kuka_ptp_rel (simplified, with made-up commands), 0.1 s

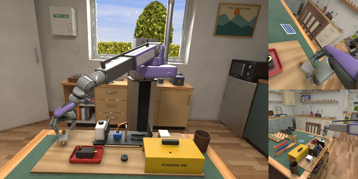R joints 51 76 230 -22 -44 40, 527 -637 382, 2 1 -100, 20 -98 -1, 45, tips 15 17 122, 24 78 123, 7 78 123, -8 31 79, -18 32 70. Torso joints 706. Base. Camera 1175 -511 758, -92 29 -28, 29 96 5

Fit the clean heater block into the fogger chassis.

PTP_REL {A1 0.06, A2 -0.15, A3 0.7, A4 -0.84, A5 -0.31, A6 1.46}
GRIP(45.1)
